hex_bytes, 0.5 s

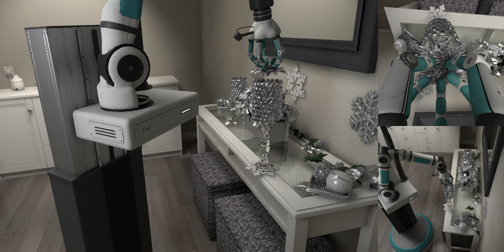R 271 138 1031, 17 98 9, 59 -18 79, 27, tips 0 -27 146, 23 -5 145, 10 15 143, -11 16 143, -31 -3 146. Camera 558, -2 33 94, 100 5 0

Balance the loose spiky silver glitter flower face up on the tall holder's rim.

81A7E486B800800800ED0800800800800800800800800800800800800800800800
